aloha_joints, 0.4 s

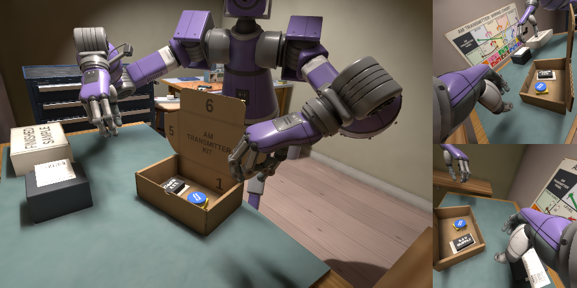R joints 70 48 -21 107 71 -83 15, 532 -205 197, -7 24 -97, 91 40 3, 55, tips 15 11 124, 24 81 125, 6 82 125, -10 40 66. L joints 86 30 -29 69 86 -87 -38, 604 146 186, -7 -24 -97, -44 88 -18, 26, tips 15 -27 124, 24 -67 125, 6 -68 125, -10 -40 66. Torso joints 421. Base. Camera 1003 198 419, -87 -27 -41, -31 95 5
[1.506, 0.522, -0.512, 1.207, 1.494, -1.516, -0.668, 0.27, 0.015, -0.027, 0.124, 0.024, -0.067, 0.125, 0.006, -0.068, 0.125, -0.010, -0.040, 0.066, 1.219, 0.834, -0.373, 1.863, 1.237, -1.455, 0.259, 0.57, 0.015, 0.011, 0.124, 0.024, 0.081, 0.125, 0.006, 0.082, 0.125, -0.010, 0.040, 0.066, 0.421, 0.000, 0.000, 0.000]

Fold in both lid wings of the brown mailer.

[1.506, 0.523, -0.510, 1.203, 1.496, -1.517, -0.674, 0.27, 0.015, -0.027, 0.124, 0.024, -0.067, 0.125, 0.006, -0.068, 0.125, -0.010, -0.040, 0.066, 1.224, 0.830, -0.378, 1.865, 1.234, -1.458, 0.259, 0.57, 0.015, 0.011, 0.124, 0.024, 0.081, 0.125, 0.006, 0.082, 0.125, -0.010, 0.040, 0.066, 0.421, 0.001, 0.008, -0.024]
